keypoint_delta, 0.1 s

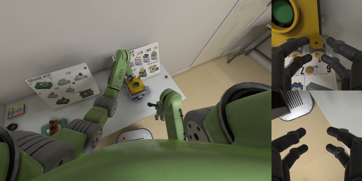R 156 675 171, 0 100 0, 16 0 99, 37, tips 18 -27 146, 18 26 147, -18 26 146, -18 -26 146. L -74 701 449, 0 100 0, -95 0 -30, 31, tips 19 24 146, 18 -23 146, -18 -16 145, -18 16 144. Base. Camera 859, 0 89 45, 100 0 0

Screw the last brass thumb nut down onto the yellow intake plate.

R500500500499500496501500505t500499501i500500500m500499500r500501500 L493501496516499483486500517t500499501i500500500m500494501r500506501 B500500500
